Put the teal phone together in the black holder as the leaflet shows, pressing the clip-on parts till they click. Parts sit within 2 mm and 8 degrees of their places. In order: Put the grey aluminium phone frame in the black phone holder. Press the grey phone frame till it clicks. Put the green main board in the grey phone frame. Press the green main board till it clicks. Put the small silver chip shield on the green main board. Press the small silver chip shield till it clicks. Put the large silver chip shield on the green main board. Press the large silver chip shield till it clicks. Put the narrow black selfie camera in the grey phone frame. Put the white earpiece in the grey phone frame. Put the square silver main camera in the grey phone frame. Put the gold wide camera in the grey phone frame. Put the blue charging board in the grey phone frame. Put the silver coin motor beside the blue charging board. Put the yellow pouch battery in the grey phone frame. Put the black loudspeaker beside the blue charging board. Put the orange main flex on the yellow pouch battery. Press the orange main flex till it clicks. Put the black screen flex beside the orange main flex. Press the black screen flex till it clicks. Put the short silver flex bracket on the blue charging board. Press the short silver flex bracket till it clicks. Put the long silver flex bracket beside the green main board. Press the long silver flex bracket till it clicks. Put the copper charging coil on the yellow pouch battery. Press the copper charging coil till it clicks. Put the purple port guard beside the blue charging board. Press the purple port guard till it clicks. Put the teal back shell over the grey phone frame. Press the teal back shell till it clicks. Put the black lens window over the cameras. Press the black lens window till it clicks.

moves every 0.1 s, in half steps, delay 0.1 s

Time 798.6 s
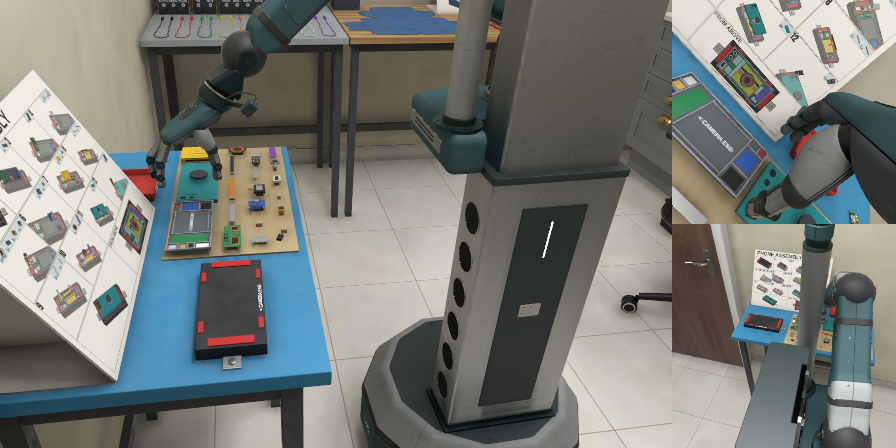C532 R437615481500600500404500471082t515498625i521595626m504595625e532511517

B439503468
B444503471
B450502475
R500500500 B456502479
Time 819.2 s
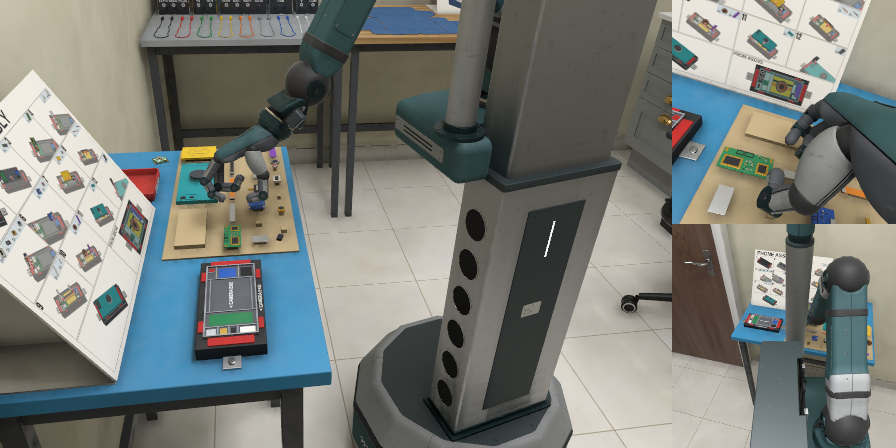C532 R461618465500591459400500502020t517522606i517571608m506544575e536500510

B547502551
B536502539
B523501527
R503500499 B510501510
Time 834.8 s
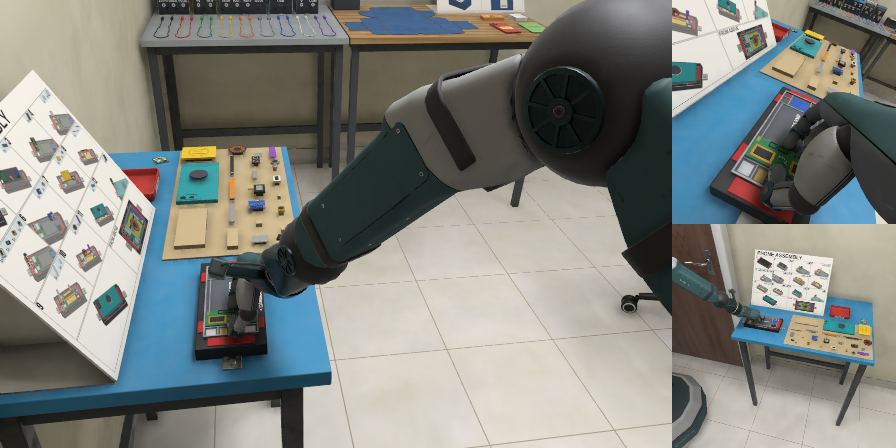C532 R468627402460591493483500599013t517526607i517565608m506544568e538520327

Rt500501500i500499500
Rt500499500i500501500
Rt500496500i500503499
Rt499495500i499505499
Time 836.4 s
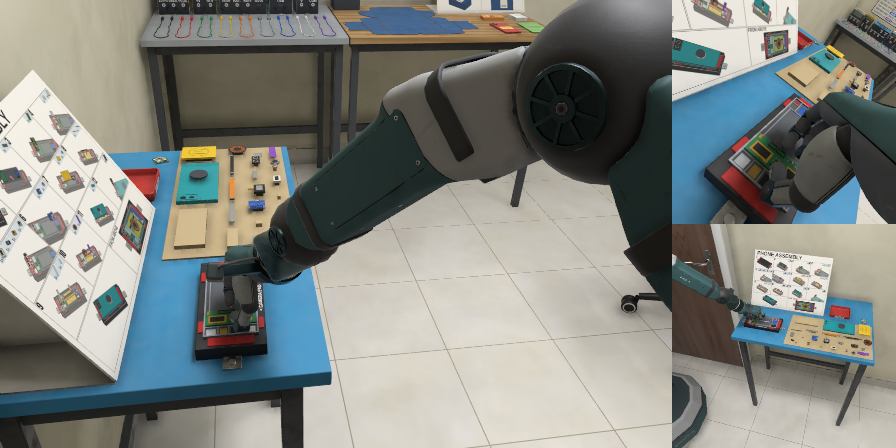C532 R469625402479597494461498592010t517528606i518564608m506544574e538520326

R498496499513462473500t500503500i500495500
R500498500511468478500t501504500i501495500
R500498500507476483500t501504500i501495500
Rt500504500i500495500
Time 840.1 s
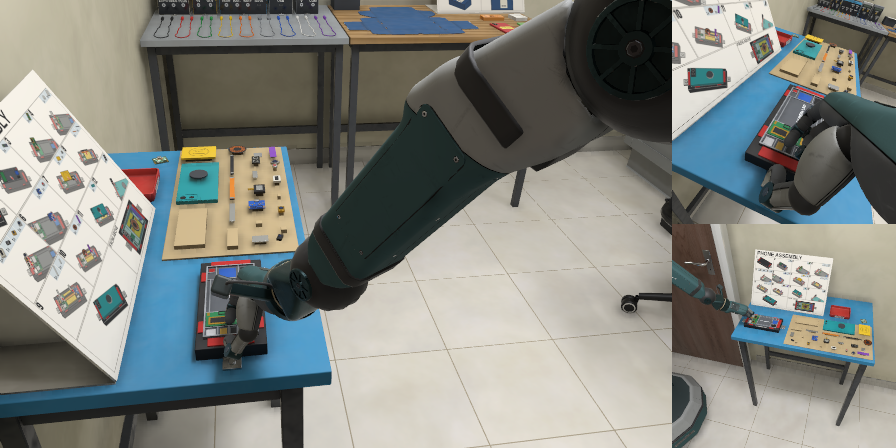C532 R470621387454588493484500599015t517526606i517568608m506543574e540511319

hold
R501500498
hold
B501500501
B505500502
B511500503
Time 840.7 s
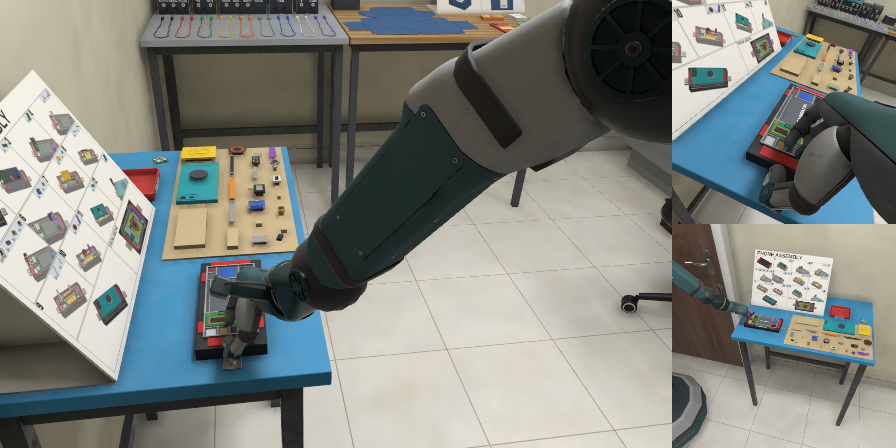C532 R470622387454588492484500599015t517526606i517568608m506543574e540511319

R501500503 B518500505
B524500506
B529500508
B535500509
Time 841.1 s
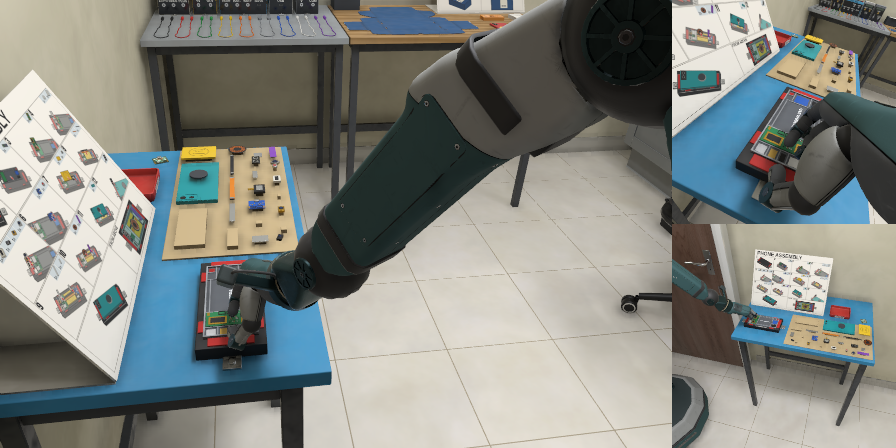C532 R470621393454589492483500599015t517526606i517568608m506543574e542511325

B540500511
B545501512
B550501514
B555501513
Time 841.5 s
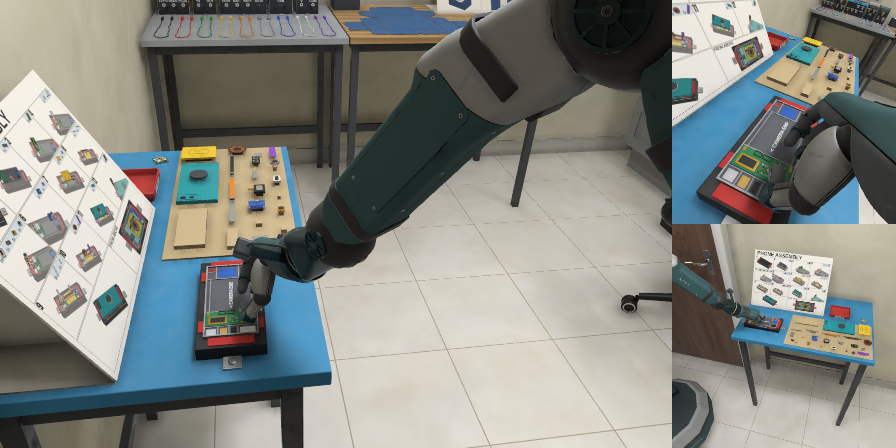C532 R472621405454588490480500598015t517526606i517568608m506543574e545511340

B559501513
B562501515
B566501517
B569501517
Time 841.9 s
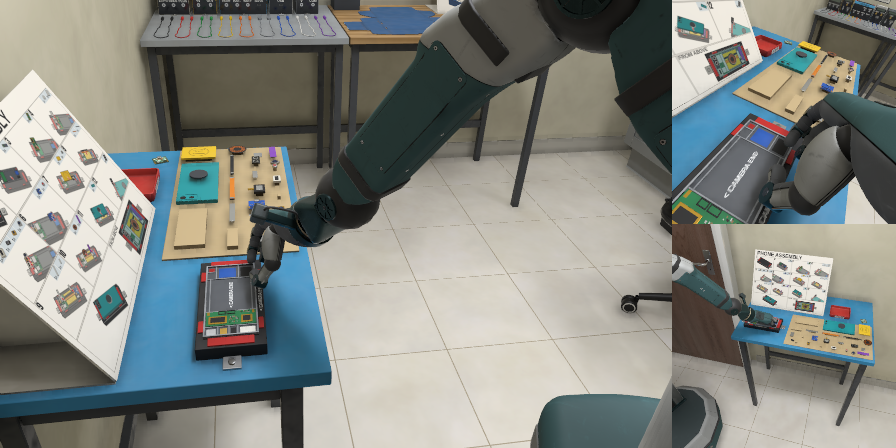C532 R473621424455589489476500597015t517526606i517568608m506543574e549511362

B571501518
B572501518
B574501519
B575502519
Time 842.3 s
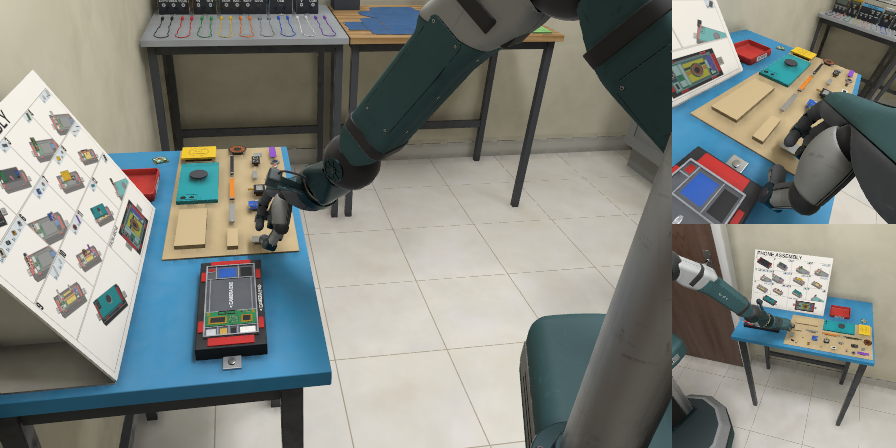C532 R473621446456589486471500596015t517526606i517568608m506543574e552511389

R500500500500500500500 B576502520
R501500498 B576501518
B575501517
B574501519
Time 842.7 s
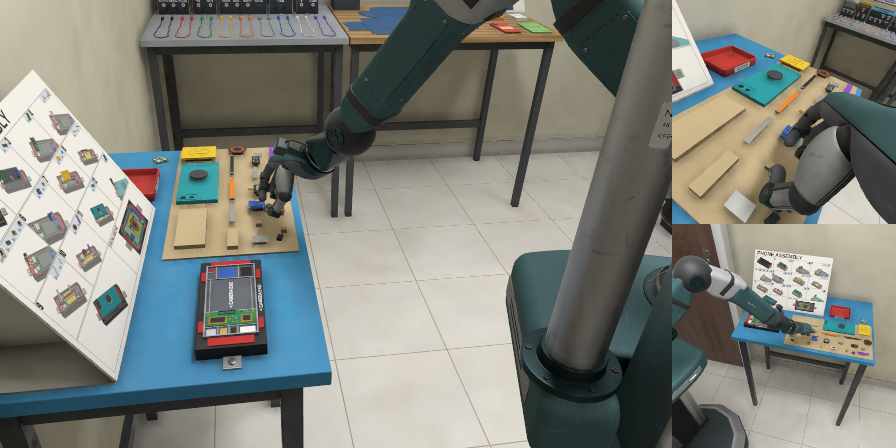C532 R472621471456589484465500594015t517526606i517568608m506543574e554511418

B572502519
B570501518
B568501516
B565501516
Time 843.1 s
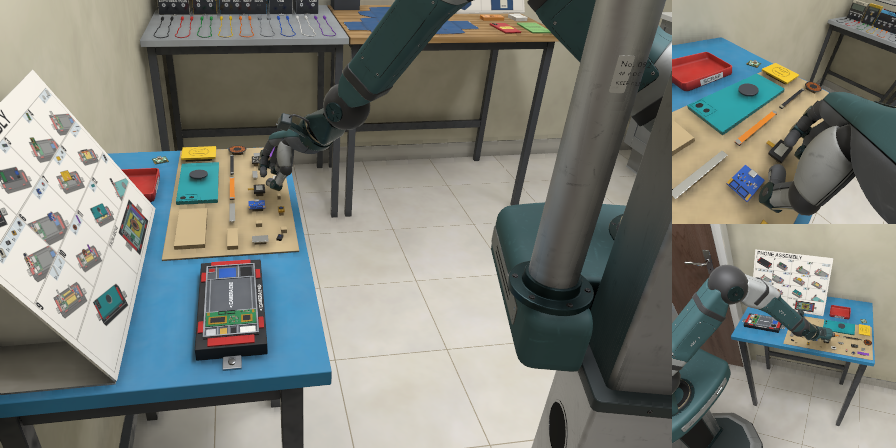C532 R470622494457589481460500592015t517526606i517568608m506543574e555511446

B562501516
B558501514
B553501513
B549501512
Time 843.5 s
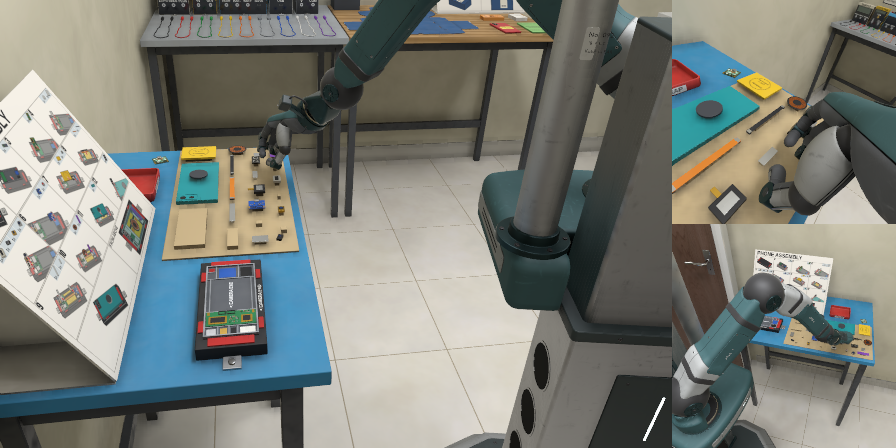C532 R467622514458589479456500590015t517526606i517568608m506543574e554511470

B544501510
B539501509
B534500507
B528500506
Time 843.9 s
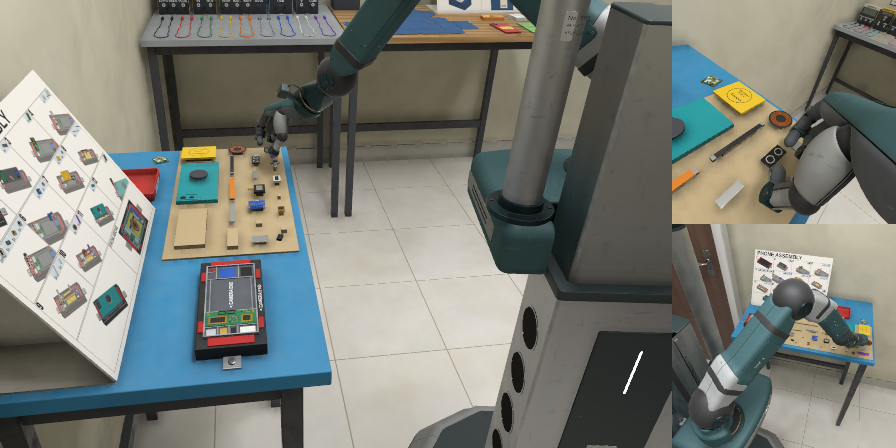C532 R464622528459588478453500588015t517526606i517568608m506543574e553511487

B522500506
B516500505
B510500503
hold
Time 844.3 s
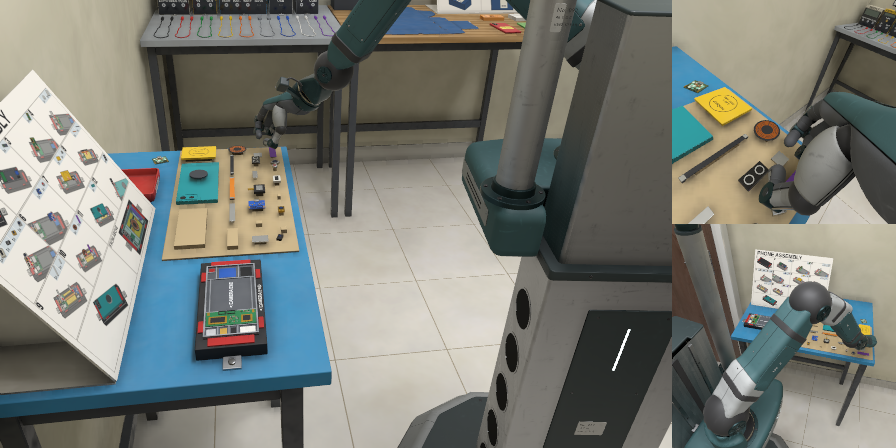C532 R463622536459589477451500587015t517526606i517568608m506543574e552511496

hold
hold
R493514508 B500500500
R486530517
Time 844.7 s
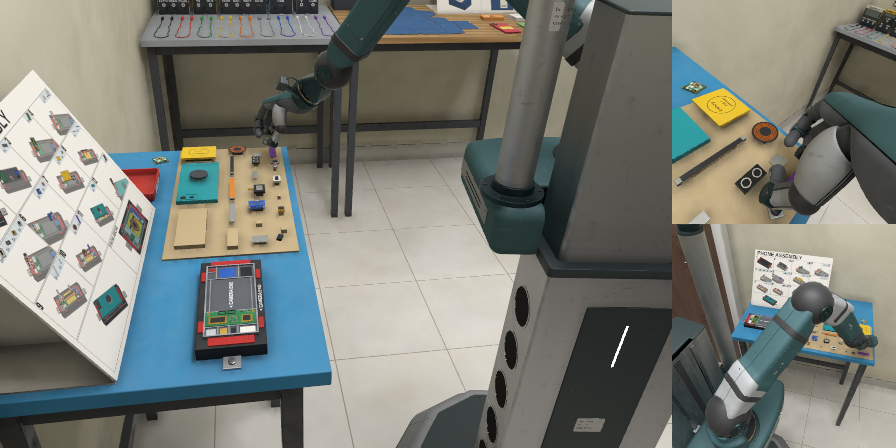C532 R463621537459589477451500587015t517526606i517568608m506543574e552511497

R486540519503500499500
R486542517503498499500
R493532510
R499520504
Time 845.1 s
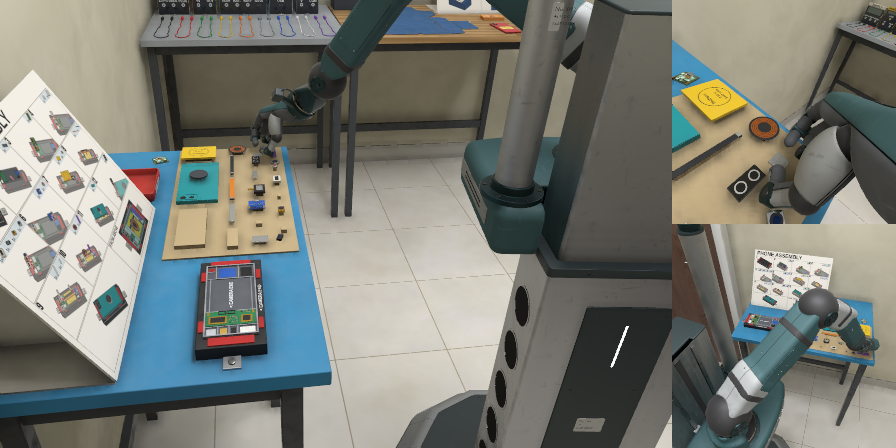C532 R460629540460589478451500587015t517526606i517568608m506543574e548517500

R502508501
hold
hold
Rt500505500i500495500
hold
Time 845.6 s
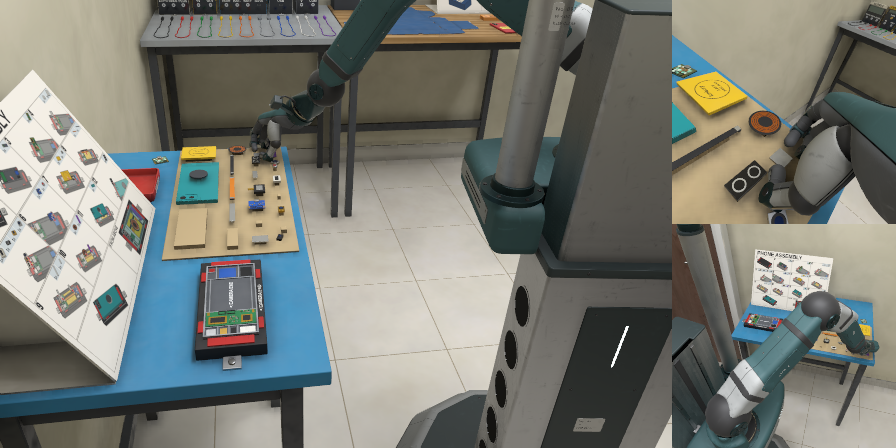C532 R459632541460589478451500587015t517526606i517568608m506543574e547519501

Ri501495500
Ri501495500
Ri501495500
Rt500502500i500495500
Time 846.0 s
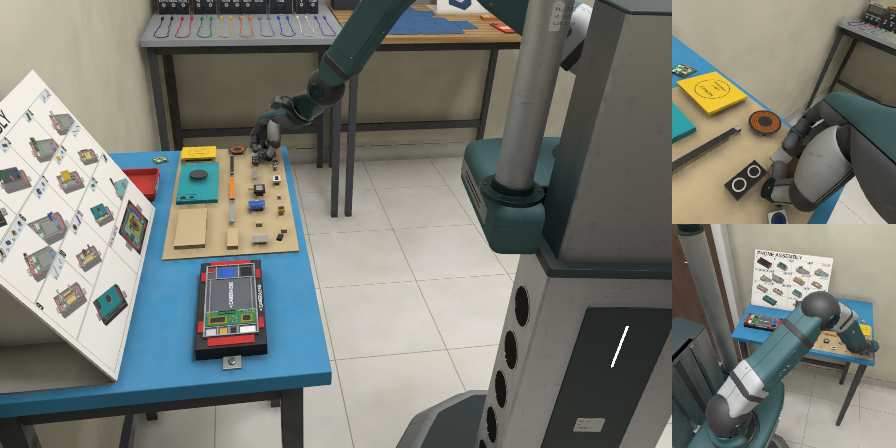C532 R459632541460589478451500587007t518530606i518562608m506543574e547519501

Rt500503500i500495500
Rt500501500i500499500
Rt500501499i500498499m500500498
R500502500m500500497
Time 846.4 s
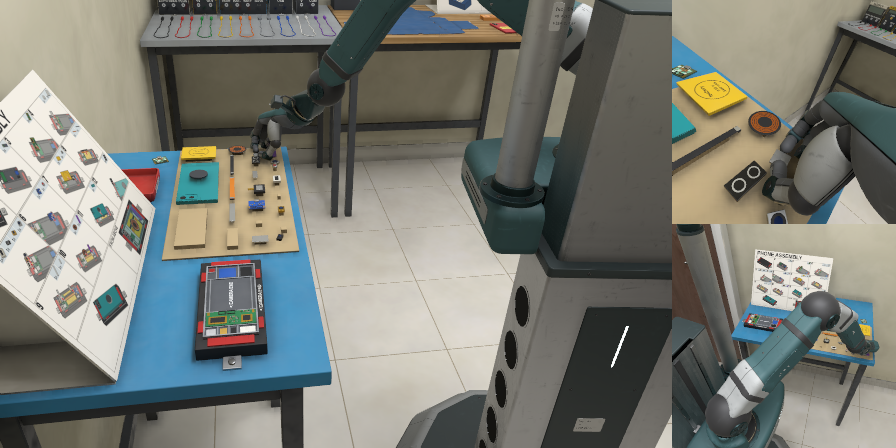C532 R459632541460589478451499587005t517531607i518559609m506543574e547519501

Rt500503498i501496498m500500497
Rt500503499m500500497
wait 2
R500486500m500501498
R501472503
